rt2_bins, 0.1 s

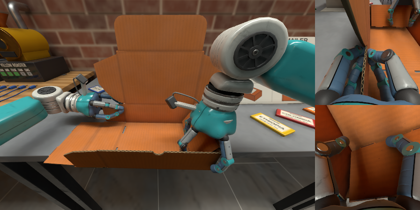R 323 -102 815, -6 8 -100, 37 -92 -9, 76, tips 0 -45 123, 46 0 124, 0 44 123, -46 0 123. L 457 125 842, 1 -99 -16, -70 -13 70, 0, tips 0 5 122, 8 0 123, 0 -9 122, -6 0 122. Base. Head 0 33. Camera 166 0 1045, 84 0 -54, 0 -100 0

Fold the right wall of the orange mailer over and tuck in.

0 128 125 128 129 130 132 100 128 128 128 128 128 127 128 128 128 128 128 128 128 128 128 128 128 128 255 128 128 128 128 128 128 128 128 128 128 128 128 128 128 128 128 128
